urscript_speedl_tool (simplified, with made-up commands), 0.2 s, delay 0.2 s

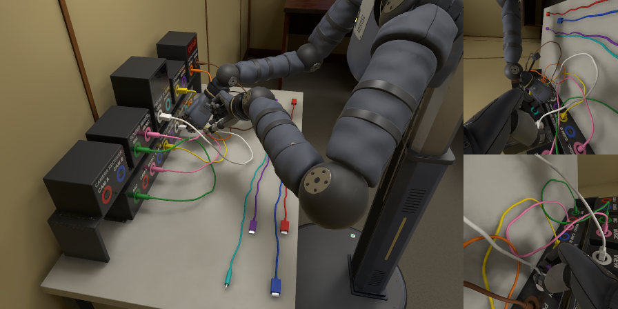R -140 621 945, -54 73 42, -32 28 -91, 0, tips 16 39 124, 17 54 126, 6 45 63, -11 43 56, -22 42 51. L -57 493 761, -74 66 15, -19 1 -98, 18, tips 15 -24 124, 16 -70 126, 6 -44 74, -10 -40 66, -21 -39 59. Base. Camera 673, 0 61 79, 100 0 0

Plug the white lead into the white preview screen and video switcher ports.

right: speedl(in_tool([-0.006, -0.007, 0.004, -0.40, 0.02, 0.13]), a=5)
right: rq_move(255)
right: set_thumb([0.000, 0.000, 0.000])
right: set_index([0.000, 0.000, 0.000])
right: set_middle([0.000, 0.000, 0.000])
right: set_ring([0.000, 0.000, 0.000])
right: set_little([0.000, 0.000, 0.000])
left: speedl(in_tool([0.000, 0.000, 0.000, 0.00, 0.00, 0.00]), a=5)
left: rq_move(208)
left: set_thumb([0.000, 0.000, 0.000])
left: set_index([0.000, 0.000, 0.000])
left: set_middle([0.000, 0.000, 0.000])
left: set_ring([0.000, 0.000, 0.000])
left: set_little([0.000, 0.000, 0.000])
set_base([0.000, 0.000, 0.00])
